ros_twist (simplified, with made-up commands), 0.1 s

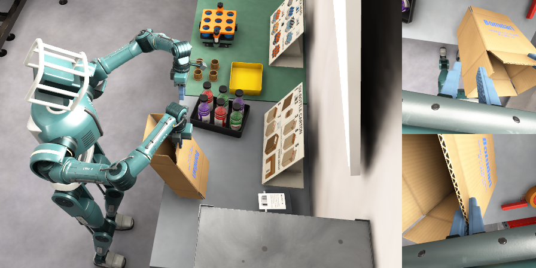R 492 -43 1215, -1 -1 -100, 100 0 -1, 3. L 483 158 1290, 0 -25 -97, -2 -97 25, 26. Base. Camera 723 -1049 2703, -8 58 -81, 99 11 -2

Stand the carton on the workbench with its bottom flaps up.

right_twist: {linear: {x: 0.081, y: -0.001, z: -0.064}, angular: {x: 0.00, y: 0.17, z: 0.01}}
right_gripper: {position: 0.000}
left_twist: {linear: {x: 0.000, y: 0.000, z: 0.000}, angular: {x: 0.00, y: 0.00, z: 0.00}}
left_gripper: {position: 0.026}
cmd_vel: {linear: {x: 0.000, y: 0.000}, angular: {z: 0.00}}
